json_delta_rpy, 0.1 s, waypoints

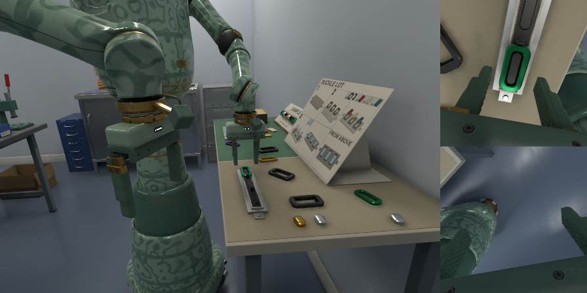R 355 -446 956, 0 0 -100, 0 -100 0, 110. L 376 -52 858, 1 -1 -100, -89 -46 0, 52. Base. Camera 618 -733 1156, -41 85 -33, 91 42 -5

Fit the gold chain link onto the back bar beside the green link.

{"right": {"position": {"x": -0.2, "y": 0.2, "z": 0.0}}, "left": {"position": {"x": 0.0, "y": 0.0, "z": 14.0}, "rotation": {"roll": 0.5, "pitch": 0.4, "yaw": -0.3}}}
